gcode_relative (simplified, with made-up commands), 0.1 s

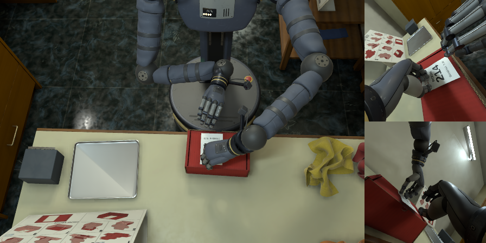R 513 -9 119, 81 -31 -50, 54 4 84, 24, tips 15 27 124, 21 66 126, 4 65 125, -13 66 122, -27 68 110. L 621 14 92, -1 -1 -100, -10 99 -1, 16, tips 16 -31 124, 21 -62 125, 4 -61 125, -12 -63 122, -27 -65 109. Base. Camera 1015 6 1218, -42 -9 -90, -7 100 -7

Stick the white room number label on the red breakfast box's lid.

T1 G91 G1 X-2.6 Y-15.6 Z5.9 A0.0 B0.0 C0.0 S22.3
T2 G91 G1 X-4.1 Y0.4 Z9.0 A0.0 B0.0 C0.0 S18.0
